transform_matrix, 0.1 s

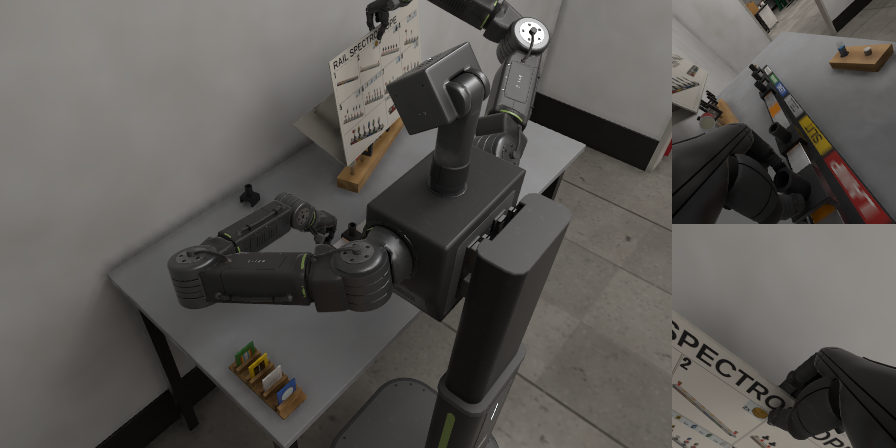R 535 -411 433, 0 0 -100, 100 1 0, 0, tips 12 32 104, 20 41 105, 5 43 104, -9 36 47, -18 35 43. L 365 -15 83, 0 -1 -100, -3 100 0, 9, tips 12 -23 104, 13 -52 106, 6 -38 53, -9 -36 47, -18 -35 43. Base. Camera -297 689 1113, 47 -53 -71, -75 -66 -1
right matrix: -0.013 1.000 0.004 0.535 1.000 0.013 0.000 -0.411 0.000 0.004 -1.000 0.433; gripper: 0.000; thumb: 0.012 0.032 0.104; index: 0.020 0.041 0.105; middle: 0.005 0.043 0.104; ring: -0.009 0.036 0.047; little: -0.018 0.035 0.043
left matrix: -1.000 -0.027 -0.002 0.365 -0.027 1.000 -0.005 -0.015 0.002 -0.005 -1.000 0.083; gripper: 0.009; thumb: 0.012 -0.023 0.104; index: 0.013 -0.052 0.106; middle: 0.006 -0.038 0.053; ring: -0.009 -0.036 0.047; little: -0.018 -0.035 0.043
base: 0.000 0.000 0.000

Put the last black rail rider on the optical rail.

right matrix: -0.014 1.000 0.005 0.534 1.000 0.014 -0.001 -0.410 -0.001 0.005 -1.000 0.434; thumb: 0.019 0.056 0.093; index: 0.016 0.028 0.098; middle: 0.004 0.033 0.097
left matrix: -1.000 0.012 -0.005 0.365 0.013 1.000 -0.028 -0.017 0.005 -0.028 -1.000 0.080; gripper: 0.000; thumb: 0.013 -0.038 0.100; index: 0.015 -0.038 0.100; ring: -0.008 -0.035 0.047; little: -0.018 -0.034 0.043
